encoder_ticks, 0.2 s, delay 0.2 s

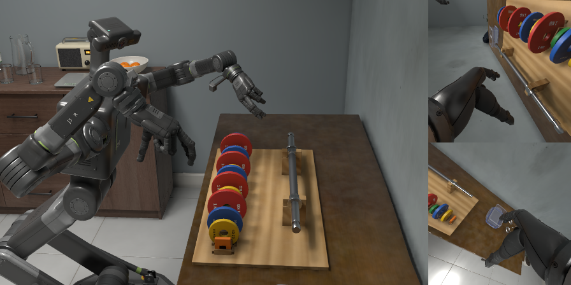R joints 36 103 17 99 104 -95 13, 358 -480 401, 0 0 -100, 100 0 0, 96, tips 15 -12 123, 23 106 124, 6 106 125, -10 40 66, -21 39 60. L joints 87 63 -59 113 88 -54 -61, 555 207 258, 77 2 -63, 2 100 5, 96, tips 15 12 123, 23 -106 124, 6 -106 125, -10 -40 67, -21 -39 60. Torso joints 192. Base. Camera 615 -1563 951, -12 90 -42, 99 11 -3
2457,3219,2244,3174,3230,966,2192,96,15,-12,123,23,106,124,6,106,125,-10,40,66,-21,39,60,3034,2765,1381,3333,3049,1435,1358,96,15,12,123,23,-106,124,6,-106,125,-10,-40,67,-21,-39,60,192,0,0,2048

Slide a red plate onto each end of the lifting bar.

2459,3216,2241,3177,3226,966,2193,96,15,-12,123,23,106,124,6,106,125,-10,40,66,-21,39,60,3023,2812,1427,3314,3217,1267,1408,96,15,12,123,23,-106,124,6,-106,125,-10,-40,66,-21,-39,60,192,0,0,2048
